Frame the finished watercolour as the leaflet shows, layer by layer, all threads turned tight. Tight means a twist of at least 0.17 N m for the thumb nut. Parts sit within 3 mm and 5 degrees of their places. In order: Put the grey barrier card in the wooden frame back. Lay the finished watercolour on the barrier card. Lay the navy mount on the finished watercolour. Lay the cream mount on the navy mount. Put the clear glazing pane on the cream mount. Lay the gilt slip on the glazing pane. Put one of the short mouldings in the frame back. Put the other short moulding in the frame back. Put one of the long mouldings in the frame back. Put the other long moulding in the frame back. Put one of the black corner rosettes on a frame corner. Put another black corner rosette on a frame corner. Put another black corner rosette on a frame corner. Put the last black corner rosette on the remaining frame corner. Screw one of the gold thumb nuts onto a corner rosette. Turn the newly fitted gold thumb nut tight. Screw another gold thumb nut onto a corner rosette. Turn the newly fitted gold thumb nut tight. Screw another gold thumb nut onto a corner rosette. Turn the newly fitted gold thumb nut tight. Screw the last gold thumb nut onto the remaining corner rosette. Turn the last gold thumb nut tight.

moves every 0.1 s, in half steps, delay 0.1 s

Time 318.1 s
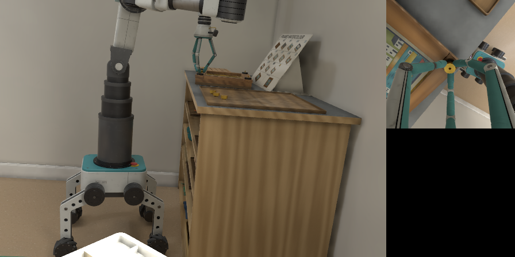C514 R513542691500600500401500489017t500485698i512505698m486508699e532477605

Ri466498486
hold
hold
hold
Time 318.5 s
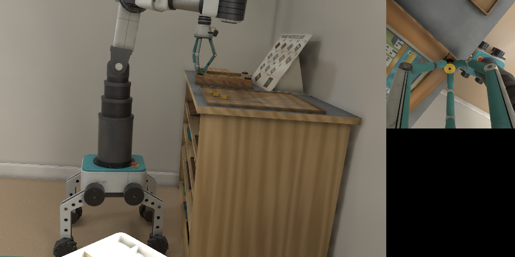C514 R513542691500600500401500487017t500485698i511506698m485508699e531477605

Rt500515495i476496491m519484491
Rt500504499i493499498m505495498
Rt500499500i500501500m499500500
Rt500499500i501501500
Rt500498500i501502500m498500500
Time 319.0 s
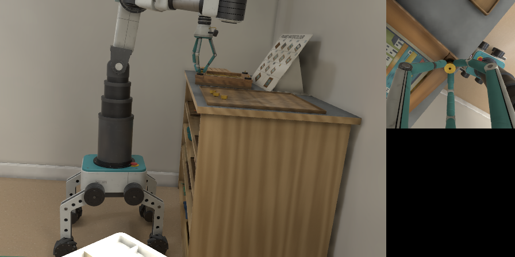C514 R513542691500600500401500487020t500483698i514506699m485509699e531477605

Rt500498500m498501500
Rt500493500i506505500m494503500
Rt500493500i509507500m494503500
Rm496503500
Rt500498501i503503501
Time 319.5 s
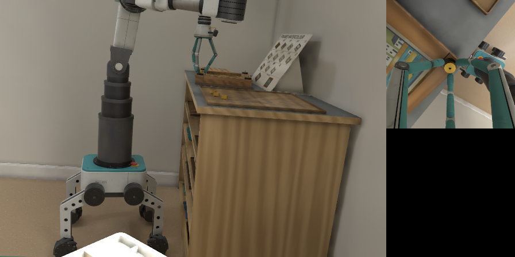C514 R513542691500600500401500487034t500476699i519511699m479511699e531477605

R497494500
R497482500
R499468499m499500500
R499464499500496500500
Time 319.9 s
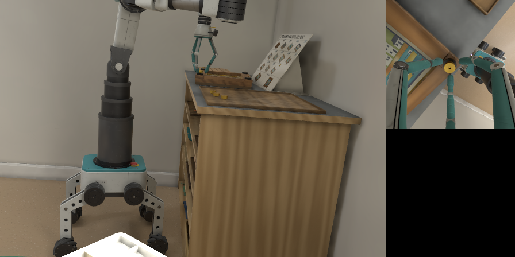C514 R513541691500600500401500487039t500474699i523514700m478513699e531476605

R500468494500494500500
R499478487500490500500
R502484473499484499500
R506490442499464499500
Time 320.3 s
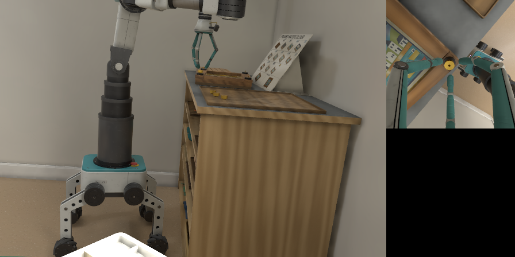C514 R513536690500600500401500484039t500474700i523514700m477513699e531474604

R512494410499442499500
R515496385500426500500
R516498373500418500500
R516498370499416501500
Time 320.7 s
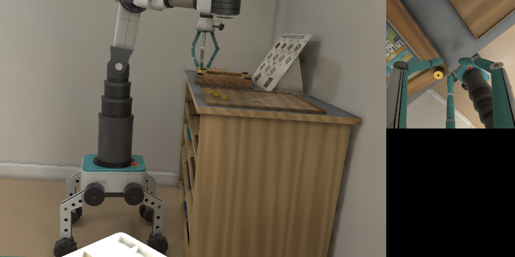C514 R515535677501600500409501458039t500474700i523514700m477513699e523473590

R516498370497416500500
R517496372497416500500
R517496372499416499500
R517496372500414500500
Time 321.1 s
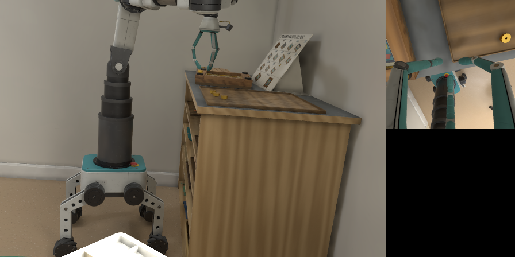C514 R518535655500600500440500420039t500474700i523514700m477513699e504473568

R517498372499414499500
R517502375497416500500
R517506383499422499500
R512516404497438500500
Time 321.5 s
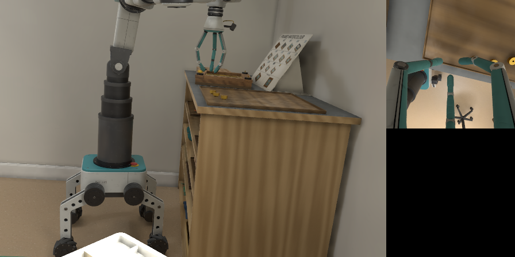C514 R522535633500600500484501401039t500474700i523514700m477513699e482470554

R508528430499454499500
R504542458497470500500
R504550475500480500500
R500542489
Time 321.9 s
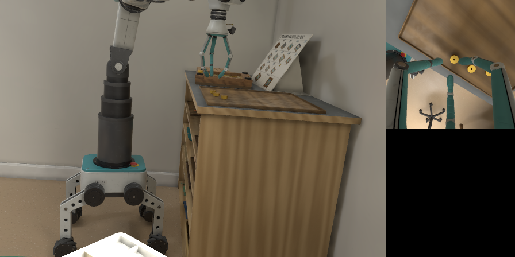C514 R523540619500600500515500401039t500474700i523514700m477513699e468468550

R499528496
R499512501
R499504501
hold
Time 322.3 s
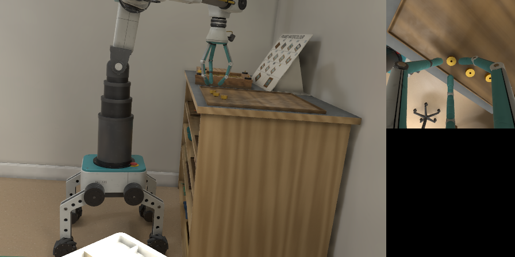C514 R524546617500600500520500402039t500474700i523514700m477513699e467469549

hold
R497498503
R500508503
R503520503499500501500
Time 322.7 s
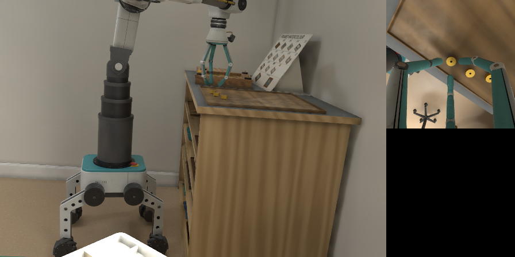C514 R524546617500600500520500402039t500474700i523514700m477513699e467469549

R503532503
R501536504
R500530503
R499520501
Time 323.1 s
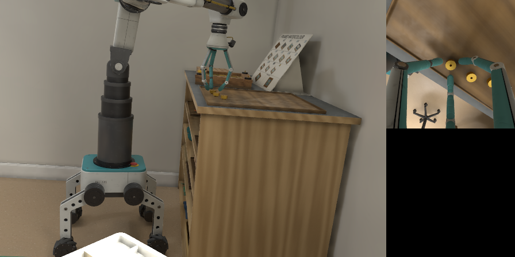C514 R524552617499600499520500402039t500474700i523514700m477513699e469469550

R499510501
hold
hold
hold
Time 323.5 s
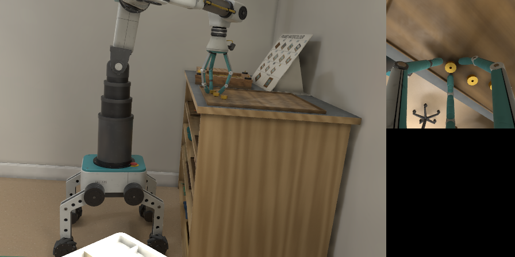C514 R525554617500600500520500402039t500474700i523514700m477513699e469470550

Rt500503500i497498500m502499500
Rt500505500i495497500m504498500
Rt500505500
Rt500505500i495497500m504498500
Rt500505500i495497500m504498500
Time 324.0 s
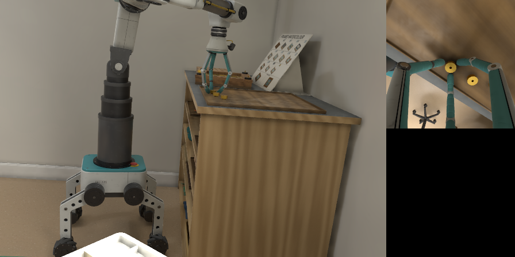C514 R525554617500600500520500402030t500479699i518511700m481511699e469470550

Rt500505500i495497500m504498500
Rt500505500i495497500m504498500
Rt500500499i500499500m504498501
Rt500501499i498498499m501500500
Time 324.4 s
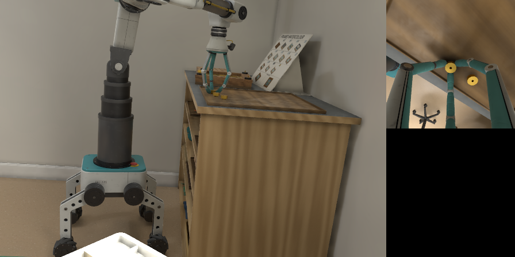C514 R525554617500600500520500402021t500483700i514509700m484509699e469470550

Rt500507498i492494497m506496498
Rt500512497i485491494m512493495
hold
R497494503
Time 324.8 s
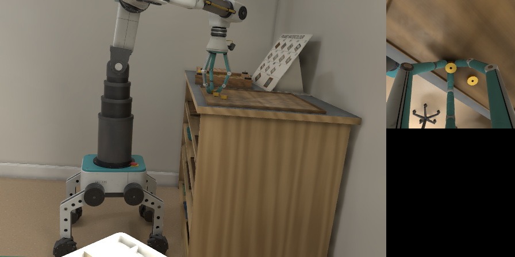C514 R525554617500600500520500402019t500485699i513509700m485508699e469470550

R497480503t500509497
R497462503
R499436501
R498418504
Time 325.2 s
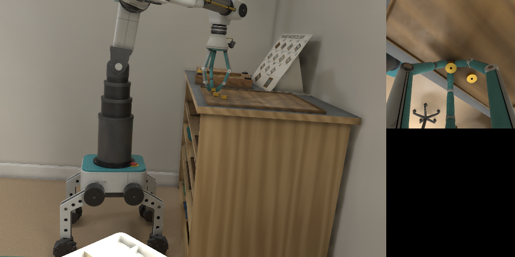C514 R524550617500600500520500402019t500485699i513509700m485508699e469470550

R503418509500494500500
R507432516500486500500
R516452529500476500500
R524468543500466500500m512495496
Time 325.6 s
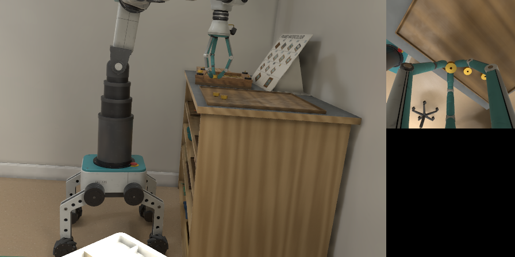C514 R525538619500600500524500403019t500485699i513509700m485508699e469469550

R539480568500444500500e584512531
R552490591500424500500t500508498i486490495m514497496e609510546
R564494607499410499500
R568498614499404499500
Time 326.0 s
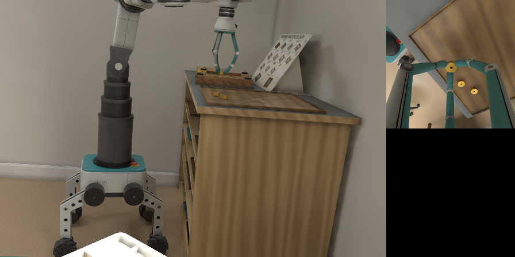C514 R532535630500600500555500416018t500486699i514508700m485507699e482471555

R568496614500402500500
R567498616500402500500i484492494
R567498616500402500500
R567498616501402499500
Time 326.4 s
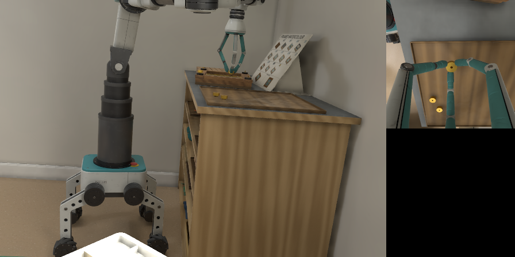C514 R545535649499600499591500459018t500486699i515508700m486508699e504472568

R568496614501402499500
R568496614501402499500
R568496614500402497500e571496603
R565498611500404497500t500507498i483492493m513497495
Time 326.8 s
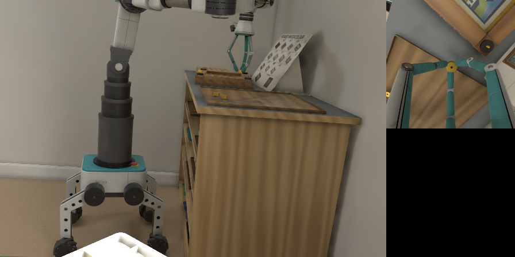C514 R557535668499600500599501515018t500486699i515508700m486508699e521474585

R556498598500416497500
R545500581501432499500t500508498i481491493m515496495
R529502552501454499500t500509497i480491492
R516504529501474499500
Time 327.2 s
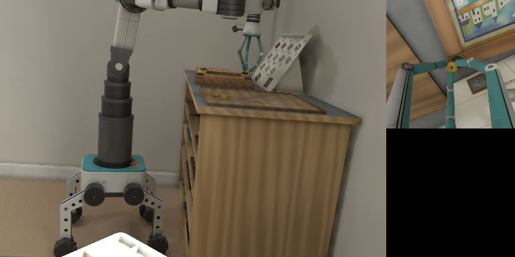C514 R566535684500600499581501558018t500486699i514509700m486508699e530473602

R505506512500488497500i482491493m516496494
R500508506
R498510504
R497510503
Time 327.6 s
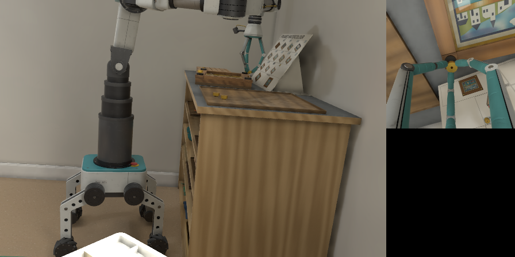C514 R568537686500600500576500565018t500487699i515509700m486509699e532473606

hold
hold
Rt501507498i481491493
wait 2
R497498500
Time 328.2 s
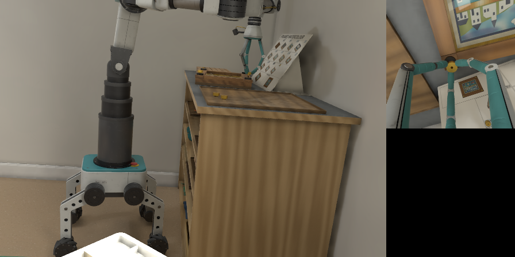C514 R568538686501600500576500565018t500487699i515509700m486509698e532474606

R497498497
R496500496
R497504497
R497506500
